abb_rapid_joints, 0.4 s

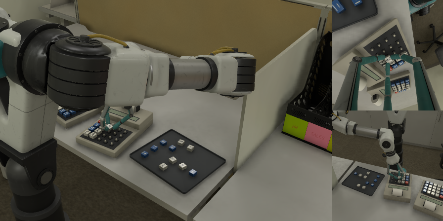R joints 76 22 -105 120 65 -63 -22, 393 124 59, -4 29 -96, -56 78 26, 20, tips 0 -15 199, 14 9 199, -15 9 199. Torso joints 378. Camera -344 -670 821, 67 50 -55, 61 -79 1
MoveAbsJ [76.1,22.0,-105.0,120.2,65.3,-63.4,-22.1], vmax, fine, tool0;
g_MoveTo 19.8;
Set_thumb [0.0,-14.8,199.1];
Set_index [13.8,8.6,198.9];
Set_middle [-15.2,9.2,199.4];
Set_torso [378.1];

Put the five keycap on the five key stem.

MoveAbsJ [76.0,21.4,-105.6,120.1,64.2,-63.9,-21.6], vmax, fine, tool0;
g_MoveTo 4.7;
Set_thumb [0.0,-12.1,198.6];
Set_index [10.5,7.0,198.0];
Set_middle [-10.8,5.5,198.0];
